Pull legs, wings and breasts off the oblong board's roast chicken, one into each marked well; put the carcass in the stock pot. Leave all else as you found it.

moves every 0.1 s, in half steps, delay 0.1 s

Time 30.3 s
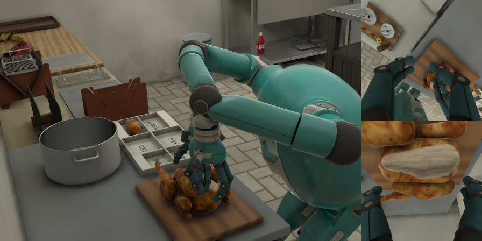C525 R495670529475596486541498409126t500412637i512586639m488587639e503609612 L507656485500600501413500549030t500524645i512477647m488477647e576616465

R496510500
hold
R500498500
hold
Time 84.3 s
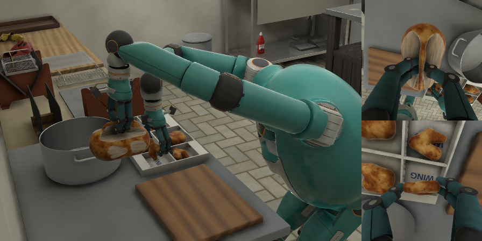C525 R469682597500600500559500419063t500456645i512536646m488537646e485626670 L448636539488599496439495579000t500506644i512494646m488491646e521604516

R503520499
hold
R500502500
hold
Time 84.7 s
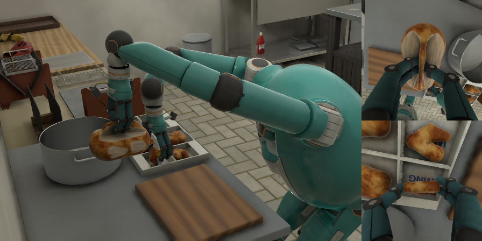C525 R469688597500600500559500419063t500456645i512536646m488537646e485629670 L448636539488599496439495579000t500506644i512494646m488491646e521604516

hold
R502500501t500525496i500480496m500479496
Rt500509499i500493499m500493499
Rt500499500i500501500m500501500
R500498500t500498500i500502500m500502500
R500496500t500498500i500503500m500503500 Lt500475484i500522488m500524487
Rt500497500i500503500m500503500
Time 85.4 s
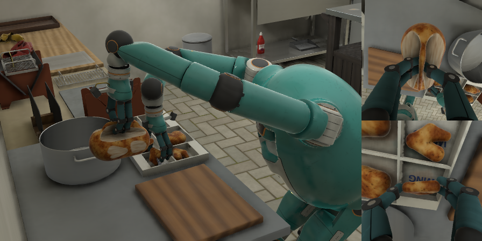C525 R469688597500600500559500419068t500453645i512539646m488539646e485629670 L448636539488599496439495579000t500506644i512494646m488491646e521604516

R502496501t500490500i500515500m500515500
R502494501t500484500i500519500m500520500
R500478500t500491500i500513500m500514500
R500462500t500499500i500505500m500504500
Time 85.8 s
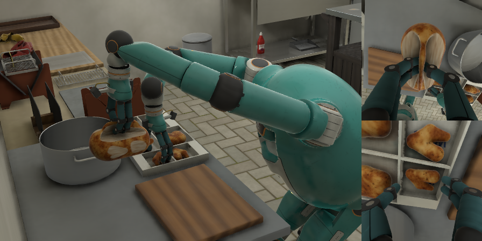C525 R469687597500600500559500419092t500443645i512552647m488552647e485628670 L448636539488599496439495579000t500506644i512494646m488491646e521604516

R500456500t500504500e506476499
R502460501e506476499
R502474501i500499500e504482498
Re501494498
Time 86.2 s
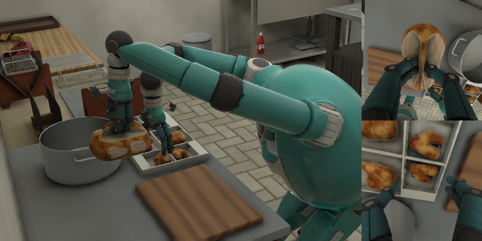C525 R469680597500600500559500419097t500442645i512557647m488557647e486624670 L448636539488599496439495579000t500506644i512494646m488491646e521604516

hold
hold
R500476500
R500452500
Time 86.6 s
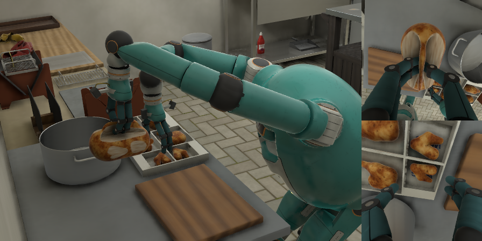C525 R469678597500600500559500419096t500443645i512556647m488556647e486623670 L448636539488599496439495579000t500506644i512494646m488491646e521604516

R500424500
R502406501
R500394500e515448484
R501398498
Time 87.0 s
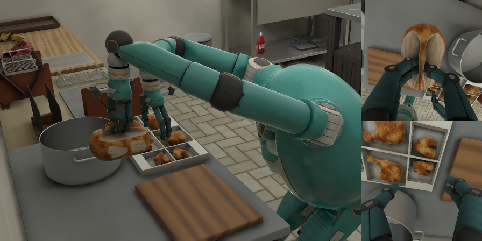C525 R469662597500600500559500419096t500443645i512556647m488556647e488617669 L448636539488599496439495579000t500506644i512494646m488491646e521604516

R503418499
R502442501e512470489
R499470502e510476495
hold
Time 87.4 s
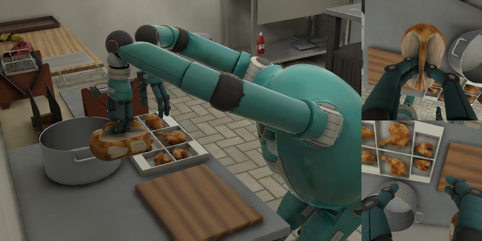C525 R469644597500600500559500419096t500443645i512556647m488556647e491608665 L448636539488599496439495579000t500506644i512494646m488491646e521604516

hold
hold
hold
hold
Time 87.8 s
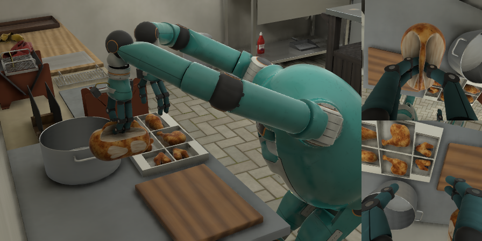C525 R469643597500600500559500419096t500443645i512556647m488556647e491607665 L448636539488599496439495579000t500506644i512494646m488491646e521604516

B501498500
B503494500
B506489500
B508484500
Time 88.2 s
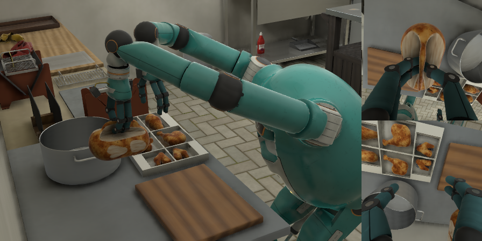C525 R468643598500600500559500419096t500443645i512556647m488556647e490607666 L447636540487599497439495579000t500506644i512494646m488491646e520604517

B510480500
B512477500
B513474500
B515471501
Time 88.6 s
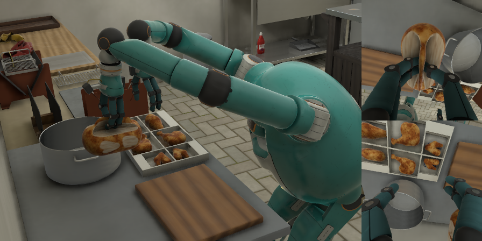C525 R462643606500600500559500419096t500443645i512556647m488556647e485607673 L440636548487599496439495579000t500506644i512494646m488491646e514604524

B516468501
B517466500
B518465500
B519463500
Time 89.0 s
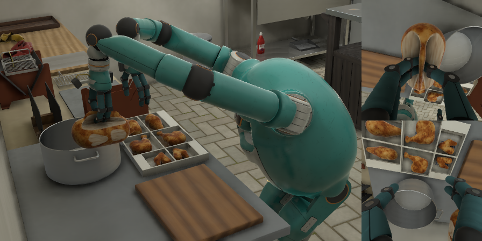C525 R451643619500600500559500419096t500443645i512556647m488556647e475607685 L430636561487599496439495579000t500506644i512494646m488491646e504604536

B519463501
B519463501
B518463500
B518465500
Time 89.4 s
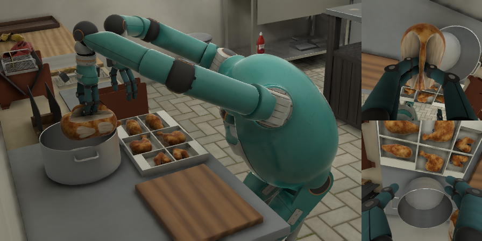C525 R440643633500600500559500419096t500443645i512556647m488556647e463607699 L418636575488599496439495579000t500506644i512494646m488491646e493604550

B517466500
B516468501
B515471501
B514474500
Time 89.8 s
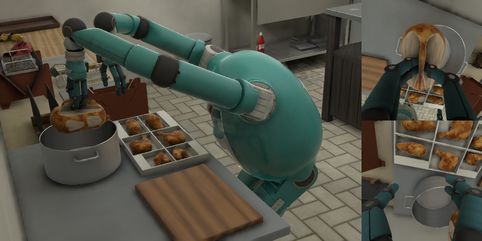C525 R429643646500600500559500420096t500443645i512556647m488556647e452607712 L408636588488599496439495579000t500506644i512494646m488491646e482604563

B512477500
B509481500
B507485500
B505490500
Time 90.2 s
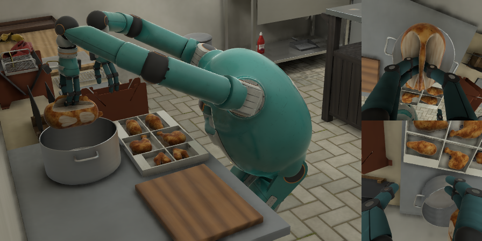C525 R422643654500600500559500420096t500443645i512556647m488556647e445607721 L401636596488599496439495579000t500506644i512494646m488491646e475604572

B503494500
Li500521488m500525486
hold
hold
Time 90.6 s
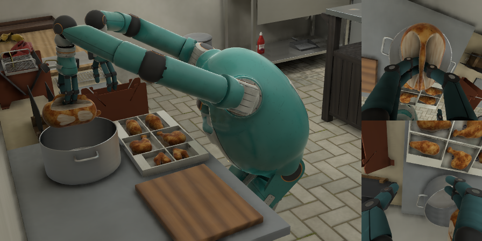C525 R421643656500600500559500420096t500443645i512556647m488556647e443607724 L400636598488599496439495579000t500506644i512494646m488491646e473604575

hold
hold
L498508503502500494500
L496524507506500487500
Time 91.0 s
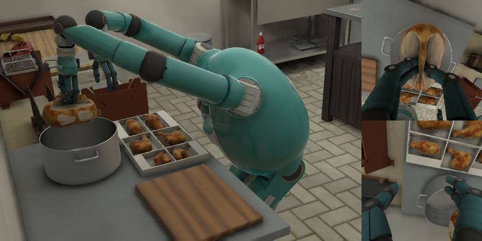C525 R421643655500600500559500420096t500443645i512556647m488556647e443607724 L400636597488599496439495579000t500506644i512494646m488491646e473604574

L495546508508500484500
L495560508506500483500
L497572505505500489500
L499578502
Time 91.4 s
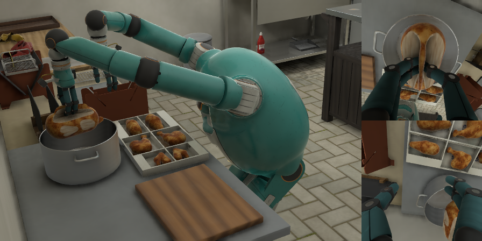C525 R421643656500600500559500420096t500443645i512556647m488556647e443607724 L399648599500600501439499579000t500506644i512494646m488491646e469610579

L501582498
L503580499500500500500
L502574501
L500562500
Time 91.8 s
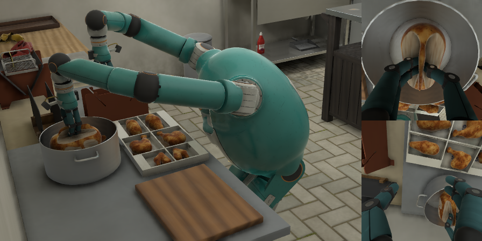C525 R421643655500600500559500420096t500443645i512556647m488556647e443607724 L399665599500600502439499579000t500506644i512494646m488491646e468618571

L500546500
L502528501
L502516501
L500508500
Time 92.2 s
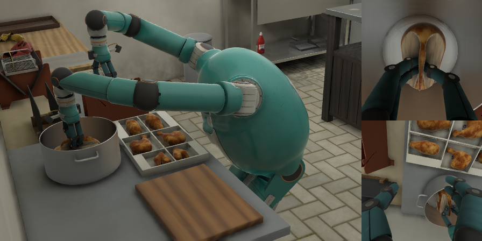C525 R421643655500600500559500420096t500443645i512556647m488556647e443607724 L399677599500600502439499579000t500506644i512494646m488491646e467624568

L500502500
hold
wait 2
L502498501
L502502501
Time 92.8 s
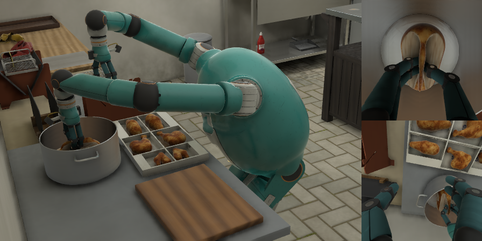C525 R421643656500600500559500420096t500443645i512556647m488556647e443607724 L399678599500600502439499579000t500506644i512494646m488491646e467625568

L500504500
L501506498
L500496500
L501494498
